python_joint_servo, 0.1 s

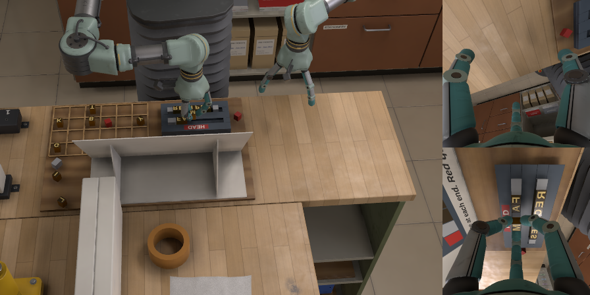R joints 84 17 -90 106 -132 110 90, 437 -20 921, 0 0 -100, -81 59 0, 17, tips 0 -16 147, 15 8 147, -14 9 147. L joints 104 53 -103 115 -115 102 -60, 443 261 990, 0 0 -100, 0 -100 0, 142, tips 0 82 147, 71 -41 147, -71 -41 147. Torso joints 375. Base. Camera 1572 -191 2214, -60 14 -78, 19 98 2
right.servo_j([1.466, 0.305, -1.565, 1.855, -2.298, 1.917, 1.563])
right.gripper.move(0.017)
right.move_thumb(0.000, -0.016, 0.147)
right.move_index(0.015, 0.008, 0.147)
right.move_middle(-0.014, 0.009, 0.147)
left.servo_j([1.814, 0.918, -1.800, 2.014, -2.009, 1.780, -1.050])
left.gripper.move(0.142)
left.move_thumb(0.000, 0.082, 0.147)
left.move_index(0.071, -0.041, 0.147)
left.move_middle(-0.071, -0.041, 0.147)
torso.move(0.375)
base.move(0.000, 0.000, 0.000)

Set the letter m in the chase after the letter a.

right.servo_j([1.461, 0.284, -1.598, 1.831, -2.311, 1.918, 1.548])
right.gripper.move(0.002)
right.move_thumb(0.000, -0.012, 0.146)
right.move_index(0.009, 0.004, 0.145)
right.move_middle(-0.010, 0.006, 0.145)
